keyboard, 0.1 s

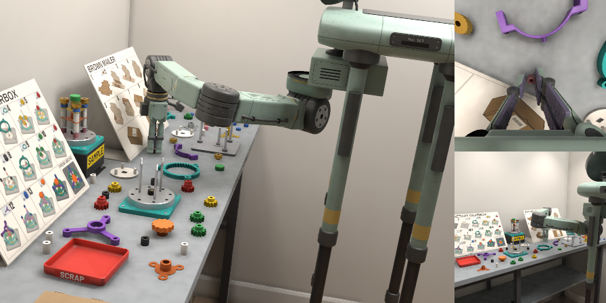R -166 578 1741, 0 100 0, 31 0 -95, 18. Base. Camera 600, 3 31 95, 99 -10 0

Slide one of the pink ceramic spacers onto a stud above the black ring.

> x9
